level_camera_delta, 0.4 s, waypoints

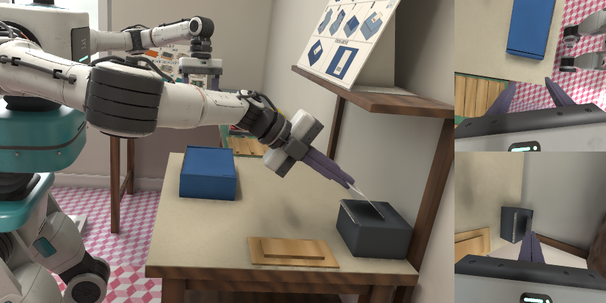R 270 282 717, 87 50 2, 50 -87 1, 0. L -62 274 1178, 6 98 -16, -93 0 -36, 80. Base. Camera 424, 3 32 95, 100 -9 0

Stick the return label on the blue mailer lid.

R479457521500500502501 L500500500
